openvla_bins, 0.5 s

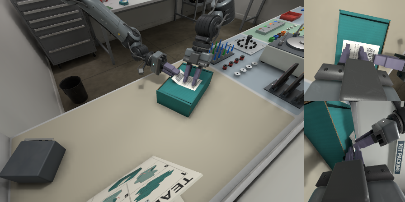R 108 -124 636, 80 53 -27, 10 -57 -81, 8. L 160 -85 599, -19 87 45, -81 -40 43, 29. Camera 496, -5 -66 -75

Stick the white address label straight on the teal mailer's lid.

131 124 121 140 116 137 1 128 128 128 128 128 128 79
